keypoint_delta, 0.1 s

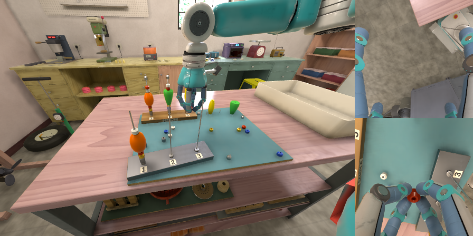R 44 191 342, 0 100 0, -31 0 -95, 12, tips 0 -13 124, 13 0 124, 0 13 124, -14 0 124. L -429 -63 117, 0 100 0, 85 0 53, 126, tips 0 73 123, 73 0 123, 0 -73 123, -73 0 123. Base. Head -32 34. Camera 341, 0 57 82, 100 0 0

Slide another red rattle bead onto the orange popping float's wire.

R469465474497500488504500511t500503499i496500498m500495497r502500499 L500500500 B500500500 E500500
